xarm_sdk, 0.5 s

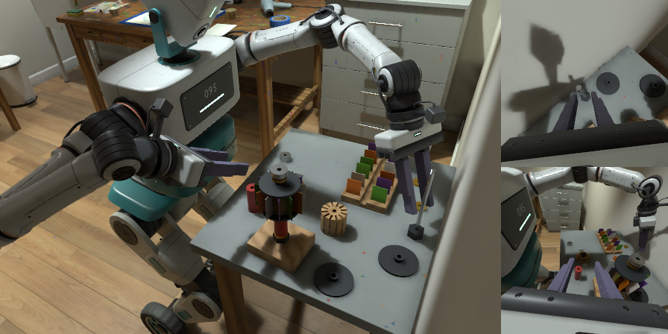R 306 -158 183, 21 81 -55, 97 -25 0, 50. L 652 0 85, 35 -22 -91, -53 -85 0, 34. Base. Camera 686 -653 652, -44 65 -61, 85 51 -7
right.set_servo_cartesian([306.1, -157.7, 183.1, 180.0, -56.8, 75.8])
right.set_gripper_position(332)
left.set_servo_cartesian([652.3, -0.1, 85.3, 179.9, -24.7, -31.9])
left.set_gripper_position(226)
base.move(0.0, 0.0, 0.0)

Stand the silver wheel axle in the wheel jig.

right.set_servo_cartesian([306.0, -157.6, 183.2, 180.0, -56.8, 75.8])
left.set_servo_cartesian([654.5, -1.6, 85.1, 179.6, -25.2, -31.8])
left.set_gripper_position(0)
